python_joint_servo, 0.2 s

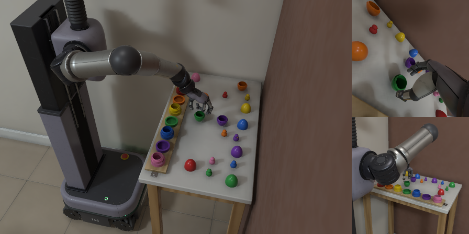R joints 120 19 44 109 -117 -51 106, 519 -19 877, 0 0 -100, 100 -9 0, 53, tips 13 6 104, 20 72 106, 6 72 105, -8 34 55. Torso joints 739. Base. Camera 646 -999 1796, -16 70 -70, 97 23 0
arm.servo_j([2.093, 0.338, 0.771, 1.896, -2.037, -0.895, 1.857])
arm.gripper.move(0.053)
arm.move_thumb(0.013, 0.006, 0.104)
arm.move_index(0.020, 0.072, 0.106)
arm.move_middle(0.006, 0.072, 0.105)
arm.move_ring(-0.008, 0.034, 0.055)
torso.move(0.739)
base.move(0.000, 0.000, 0.000)

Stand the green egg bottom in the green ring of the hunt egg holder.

arm.servo_j([2.092, 0.335, 0.773, 1.891, -2.031, -0.896, 1.852])
arm.move_index(0.020, 0.071, 0.105)
